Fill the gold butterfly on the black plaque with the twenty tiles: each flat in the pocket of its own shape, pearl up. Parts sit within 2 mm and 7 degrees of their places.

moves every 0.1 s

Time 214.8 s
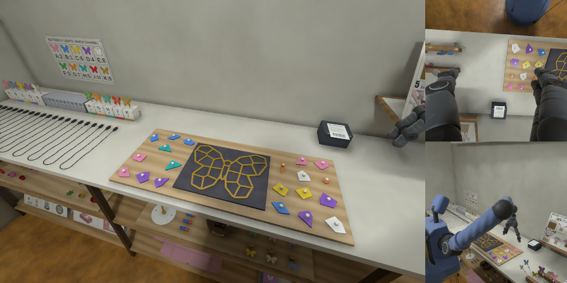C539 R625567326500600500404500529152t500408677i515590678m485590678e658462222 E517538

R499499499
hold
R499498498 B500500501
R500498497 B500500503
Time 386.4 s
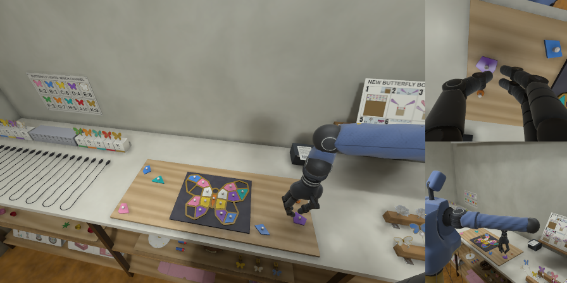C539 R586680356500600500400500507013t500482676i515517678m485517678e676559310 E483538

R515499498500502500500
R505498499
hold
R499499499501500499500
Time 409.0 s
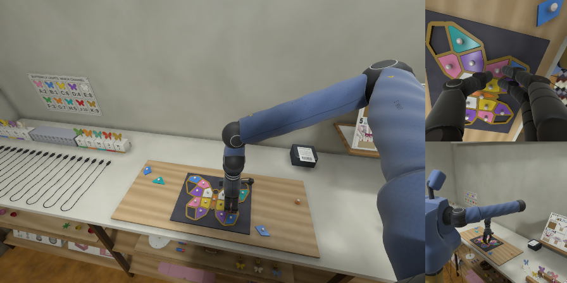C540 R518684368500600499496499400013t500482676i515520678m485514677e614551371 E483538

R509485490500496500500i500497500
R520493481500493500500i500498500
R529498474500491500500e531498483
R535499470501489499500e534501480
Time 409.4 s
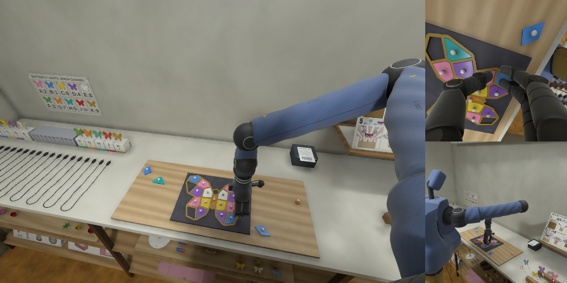C539 R528681359499600500508500400012t500482676i515517678m485516678e623549366 E483538

R536498468501487499500e539503476
R537499467500487499500e540506473
R533499471500489499500e538503473
R528500475500490500500
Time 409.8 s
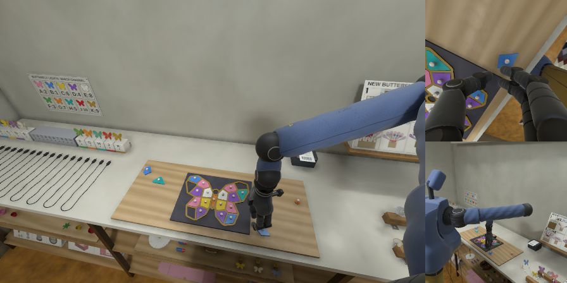C539 R543682346500600501526501403012t500482676i515517678m485516678e639551355 E483538

R519499482499493500500
R510499489499496499500
R503499495
R500499498
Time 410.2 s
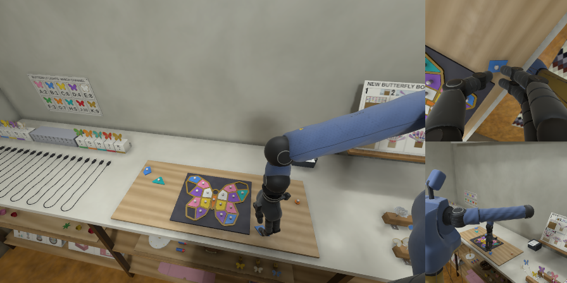C539 R548682343500600500531500405012t500482676i515517678m485516678e645552350 E483538

hold
hold
hold
hold
R499499499e505505495
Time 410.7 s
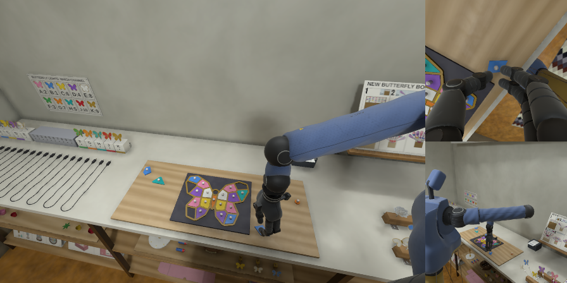C539 R548681343500600500531500405012t500482676i515517678m485516678e645552350 E483538

R499502499
R500506499
R500510499
R499515498
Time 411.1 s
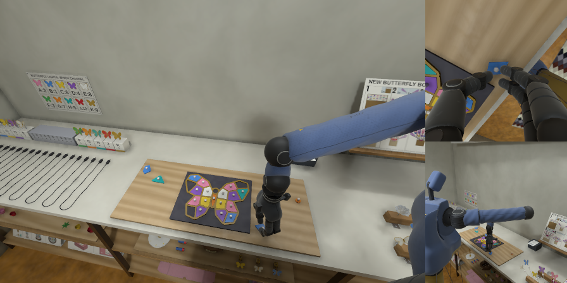C539 R548683343500600500531500405012t500482676i515517678m485516678e645552350 E483538

R499514499
R500510499
R500505499
R499502498
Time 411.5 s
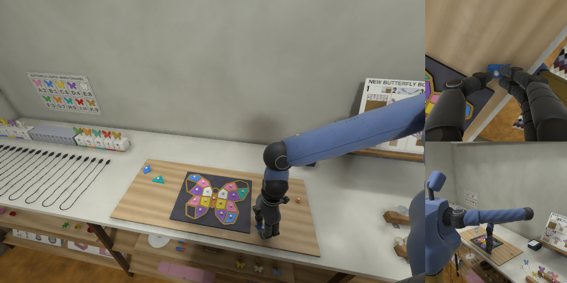C539 R548688343500600500531500405012t500482676i515517678m485516678e644555351 E483538

hold
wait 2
Rt500504500i500495500m500496500
hold
Rm500496500
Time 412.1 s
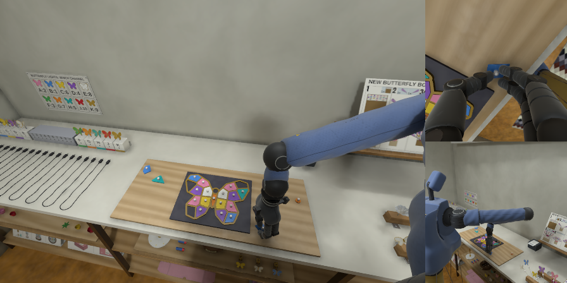C539 R548688343500600500531500405007t500484676i515514678m485514678e644555351 E483538

Rt500504500i500495500m500495500
Rt500499500i500500501m500495500
Ri500501500m500495500
Rt500502499i500498499m500498499
Rt500504499
hold
R499499499
hold
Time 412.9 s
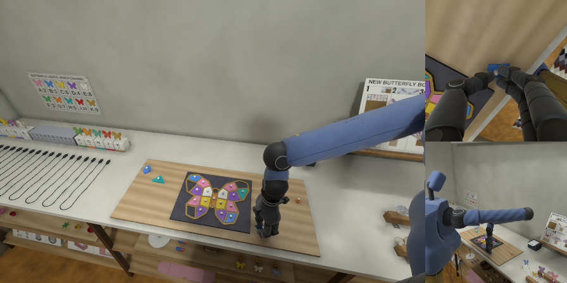C539 R548688343500600500531500405003t500486676i515512678m485511678e644555351 E483538

hold
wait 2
R500497499
R500493499
R498486499i500497499
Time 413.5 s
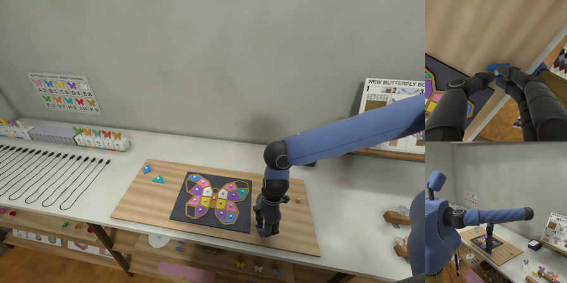C539 R548686343500600500531500405003t500486676i515512678m485510678e645555351 E483538

R496479499m500499499e502489498
R486479502500502500500e491486507
R471485507500505500500
R459493511500507500500
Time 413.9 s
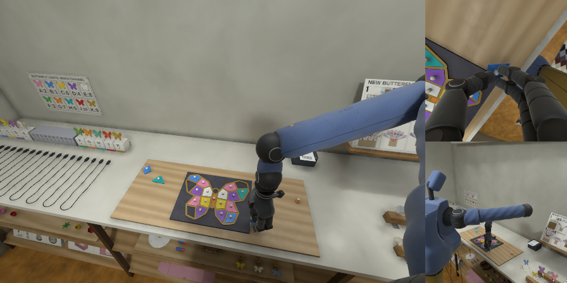C539 R539679345500600500526500404002t500486676i515512678m485509677e639550356 E483538

R451496513500508500500
R449498512500509500500e448497532
R448498512500509500500e448496529
R447498513501509500500
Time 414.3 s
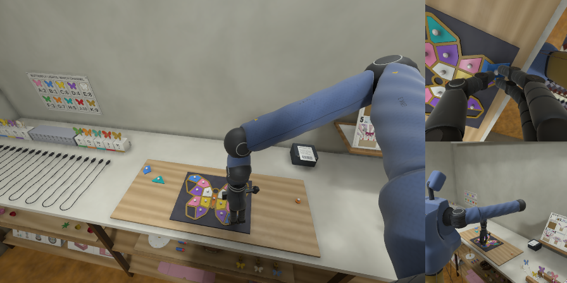C540 R517679351501600500513500401002t500486676i515512678m485509677e615548370 E483538

R448499512501509501500
R448499513500509501500
R448498514500509501500e453502515
R449498513501509500500e452500514
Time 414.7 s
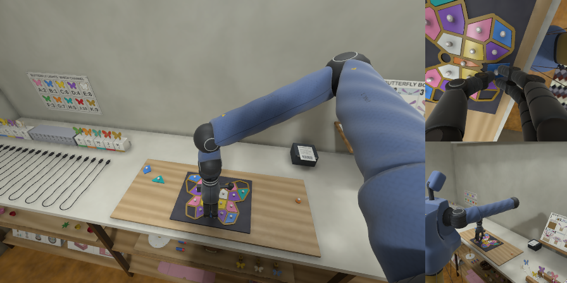C540 R495678358500600500499500400002t500486676i515512678m485509677e592548379 E483538

R448498512501508500500e454501512
R453498511500507501500e461503508
R464500508500506501500
R476502505501505501500
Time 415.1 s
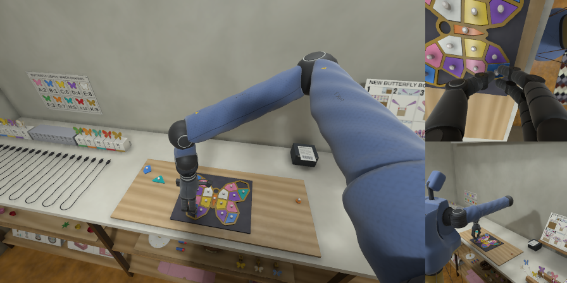C540 R477679362500600500488500401002t500486676i515512678m485509677e574549384 E483538

R489509502
R496511501
R499508499
R499504498
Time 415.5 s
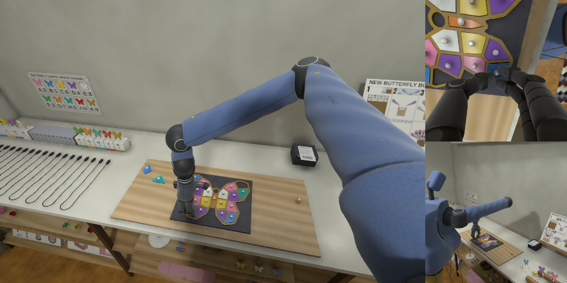C540 R475683363500600500487500401002t500486676i515512678m485509677e570553384 E483538

R499501499
hold
hold
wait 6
R500499498
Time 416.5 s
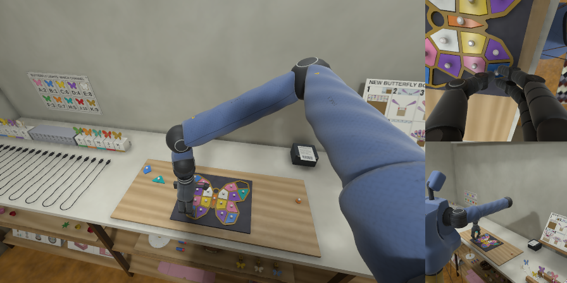C540 R475684363500600500487500401002t500486676i515512678m485509677e570553384 E483538

R500500497
R500501497500499500500
R499501498
R499501499
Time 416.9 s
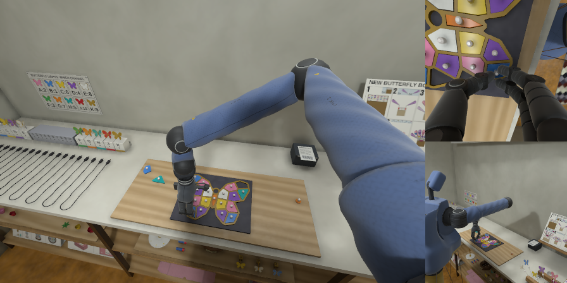C540 R475685363500600500488500401002t500486676i515512678m485509677e570554384 E483538

R499502499
R500502499
R500502499
R499501499
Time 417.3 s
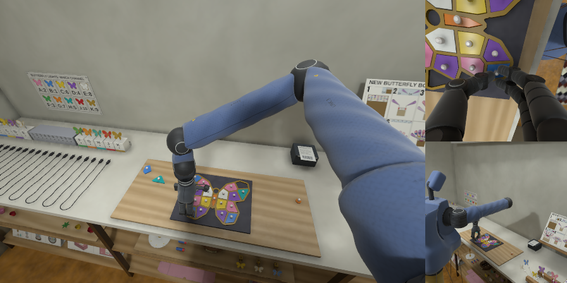C540 R475686363500600500488500401002t500486676i515512678m485509677e570555384 E483538

R499500499
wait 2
Rt500501500i500498499
Rt500501500i500500501
Rt500498500i500502500m500502500
Rt500497500i500503500m500503500
Rt500497500i500504500m500504500
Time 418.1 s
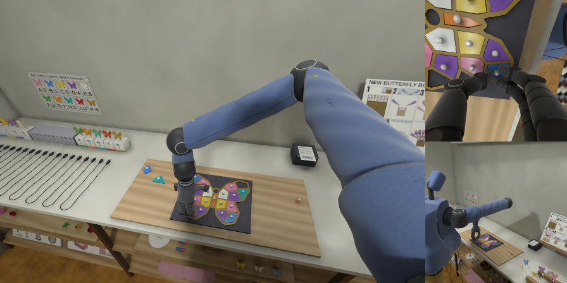C540 R475686363500600500488500401006t500484676i515514678m485511677e570555384 E483538

hold
Rt500498500
Rt500498500i500502500
R499497499i500502500
R499493499
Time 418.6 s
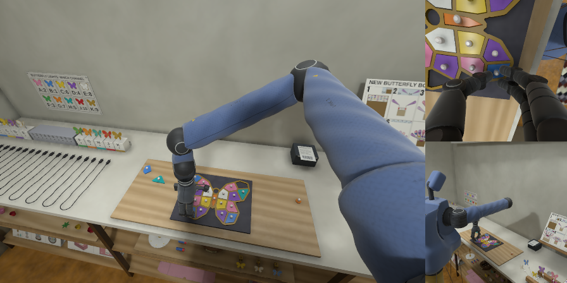C540 R475686363500600500488500401011t500482676i515516678m485513677e570555384 E483538

R499488499t500501500m500502500
R497484501t500501500m500503501e501487500
R491485508500501500500e495488500
R480492518500502499500m500502501
